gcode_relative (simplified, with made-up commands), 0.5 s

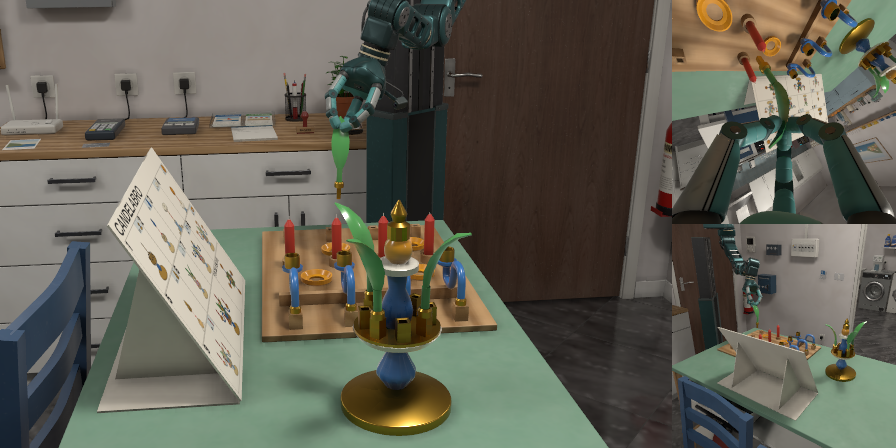R 308 -652 276, 20 -72 -67, 56 -48 68, 2, tips 0 -12 152, 8 5 150, -7 4 150. Base. Camera 1366 -1621 571, -70 63 -32, 67 74 -1

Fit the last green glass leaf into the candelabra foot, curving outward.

G91 G1 X1.2 Y1.0 Z0.4 A-0.2 B0.2 C0.0 S15.7
M100 (index) 1.0 -1.0 1.0
M100 (middle) -1.1 -1.0 1.0
M100 (base) 42.3 4.2 11.7
